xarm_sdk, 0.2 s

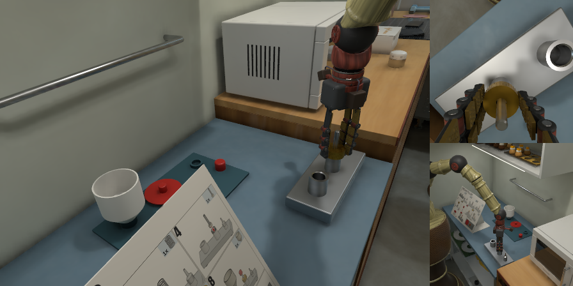R 302 -537 103, 1 0 -100, 77 64 0, 47. Base. Camera 339 135 524, 34 -78 -53, -93 -35 -8
arm.set_servo_cartesian([301.8, -537.5, 103.2, 179.7, 0.2, 129.6])
arm.set_gripper_position(300)
base.move(0.0, 0.0, 0.0)

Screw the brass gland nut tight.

arm.set_servo_cartesian([301.5, -537.1, 103.3, 179.8, -0.4, 129.6])
arm.set_gripper_position(365)
